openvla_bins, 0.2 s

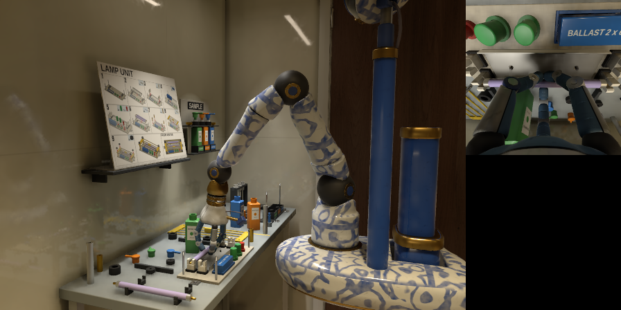R -70 296 1153, -12 98 16, -78 1 -62, 13, tips 0 -8 147, 9 5 146, -22 14 147. Base. Camera 430, 0 -100 -8

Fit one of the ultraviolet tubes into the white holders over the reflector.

127 124 128 128 128 128 64 128 114 129 139 134 129 121 132 128 128 128 128
